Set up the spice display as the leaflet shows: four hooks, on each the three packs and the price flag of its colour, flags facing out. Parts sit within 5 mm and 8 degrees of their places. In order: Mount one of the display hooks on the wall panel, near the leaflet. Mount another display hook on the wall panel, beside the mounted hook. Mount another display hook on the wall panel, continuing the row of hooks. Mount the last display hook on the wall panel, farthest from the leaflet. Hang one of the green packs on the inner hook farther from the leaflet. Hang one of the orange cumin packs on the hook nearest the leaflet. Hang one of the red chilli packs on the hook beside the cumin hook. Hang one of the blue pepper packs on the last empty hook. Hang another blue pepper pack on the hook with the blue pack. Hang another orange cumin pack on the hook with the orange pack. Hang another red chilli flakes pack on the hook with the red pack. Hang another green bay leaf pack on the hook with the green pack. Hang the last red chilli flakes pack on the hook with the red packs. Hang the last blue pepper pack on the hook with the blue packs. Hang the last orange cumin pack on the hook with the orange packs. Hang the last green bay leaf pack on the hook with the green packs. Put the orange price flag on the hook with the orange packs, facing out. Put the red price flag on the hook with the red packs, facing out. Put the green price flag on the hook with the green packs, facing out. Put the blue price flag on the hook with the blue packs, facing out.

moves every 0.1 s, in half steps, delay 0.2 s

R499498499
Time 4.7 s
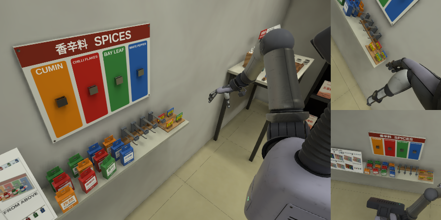C536 R577637464500600500412500547081t513490603i518589604m503590605r489590602e587542403

hold
R499500501501502499500
R499502504504504499500
R499504510506506497500
R497506514508508497500e513502501
R497508520510512496500e517502503
R497510523513516493500e520500503
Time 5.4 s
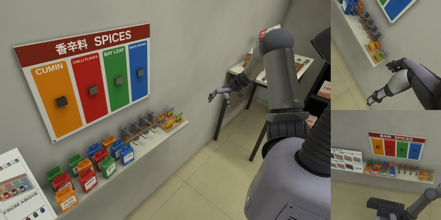C536 R577638465501600501412500548081t513490603i518589604m503590605r489590602e587542403

R497510525514520491500e520500503
R496512527515522490500e521502504
R495514528515524487500e524504504
R493516527515524484500
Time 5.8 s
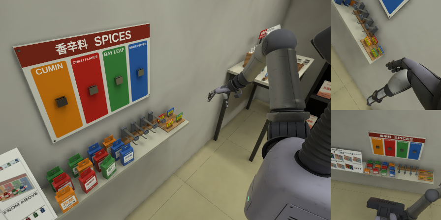C536 R577639468504600507416500555081t513490603i518589604m503590605r489590602e590542403

R489518523514524483500
R483518517513524479500
R473522504505520474500e527516512
R460524489498514470500e523520517
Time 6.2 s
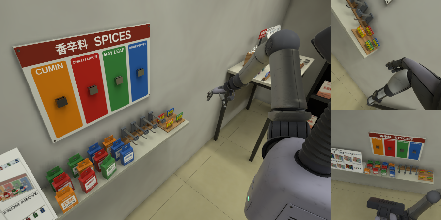C536 R576642473513598514424501565081t513490603i518589604m503590605r489590602e593543404

R443526469488502466500e517524520
R425526443477490463500
R409522413461474465500
R396512386449458469500e512538528
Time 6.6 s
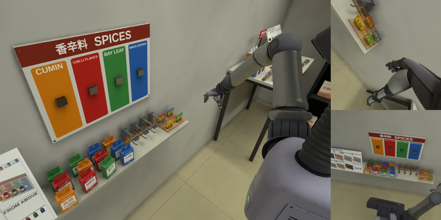C536 R571646473528595514431510572081t513490603i518589604m503590605r489590602e597546406

R388496362436442477500e512540528
R385474340426428487500e507540527
R387446321419412499500e513542527
R392416310412396515500e516546527
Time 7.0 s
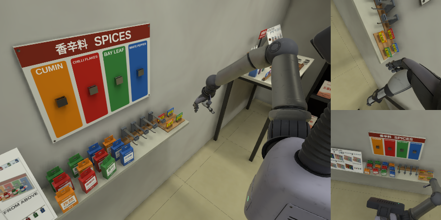C536 R557649458544590499424538553081t513490603i518589604m503590605r489590602e598551410

R403388304410380535500e517552528
R418368310410370557500e519562530
R438366327416370577500e522574532
R458380355429382593500e529590534
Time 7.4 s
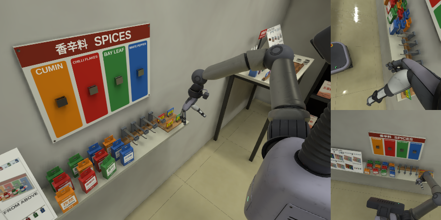C536 R539638429547587483412545489081t513490603i518589604m503590605r489590602e600557414

R475406391443404601500e540606531
R487434425457432604500e550616524
R497458458471458601500e564622512
R507470487485480598500e578616498
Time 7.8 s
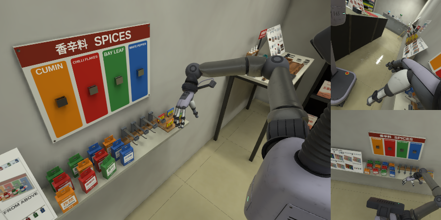C536 R529620404522593469434491426081t513490603i518589604m503590605r489590602e604570419

R517474511497498592500e586610484
R529474531506510588500e596598468
R539474543515520579500e597580455
R549472556525526569500e600558444
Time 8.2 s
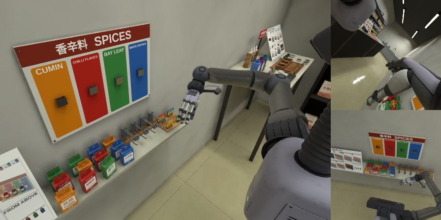C536 R528614399479589459464454419081t513490603i518589604m503590605r489590602e615588420

R560472562533532561500e601536434
R568468564541534552500e596522428
R573466563546534542500e591510424
R574466559548532534500e579500426
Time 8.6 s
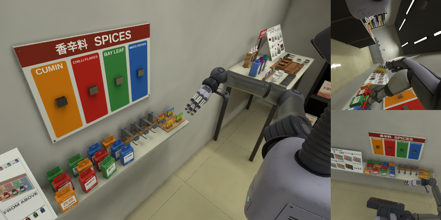C536 R534609408440575472474449418081t513490603i518589604m503590605r489590602e630599412

R573466552550530526500e574486424
R571466545548526519500e566480427
R567466538547524512500e556476432
R560466531545522508500e543474439
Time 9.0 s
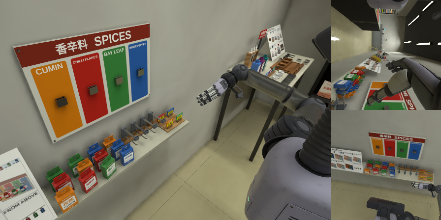C536 R545604418423564502468465412081t513490603i518589604m503590605r489590602e644600401

R550468524541518504500e538472445
R541474518535514501500e532472450
R534478514530512498500e524474462
R526480508524508498500e517482469
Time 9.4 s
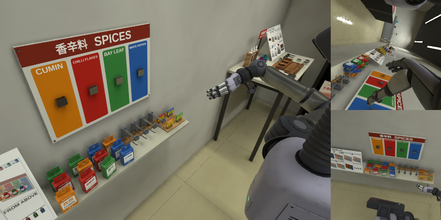C536 R555598425421555527459485410081t513490603i518589604m503590605r489590602e652596390

R517486506518506498500e513486479
R509490503
hold
hold
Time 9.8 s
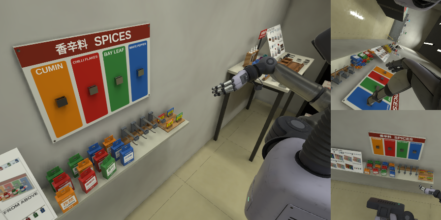C536 R560595427423551539454498411081t513490603i518589604m503590605r489590602e655593385

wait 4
R496498499
hold
hold
hold
Ri501500500r500495501
Rm501500500r500472498
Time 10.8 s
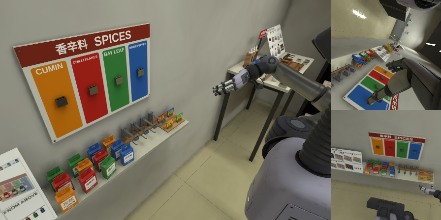C536 R561595427423550540453500412081t513490603i518589604m503590605r489590602e655592384

Ri502500500r501448478
Rm502500500r502454460
Rr501475459
Rr501494477
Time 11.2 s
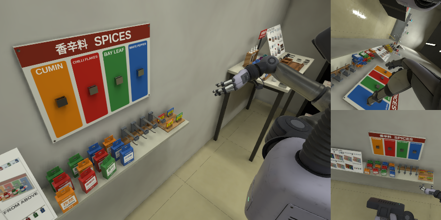C536 R561595427423550540453500412081t513490603i519589604m504590605r491547591e655592384

hold
Rr500500495
R497502497
R497508497e500510500
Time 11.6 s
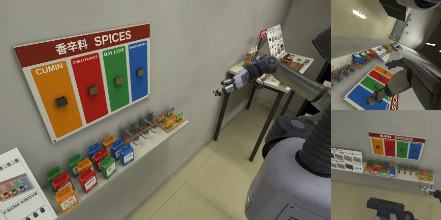C536 R560595427423550540453500412081t513489603i520589604m505590605r492534559e655592384

R497520497e500522500
R499532499e500536500
R499546499e501546499
R497560500e501554499
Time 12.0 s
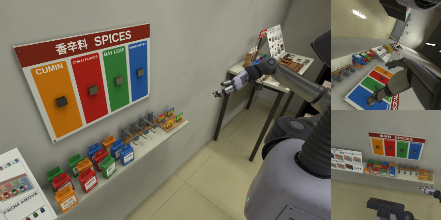C536 R560596427423550540453500412081t513489603i520589604m505590605r491534555e655593384

R497568500e501560499
R496570499e501564499
R497564497e500564500
R499560499e500564500
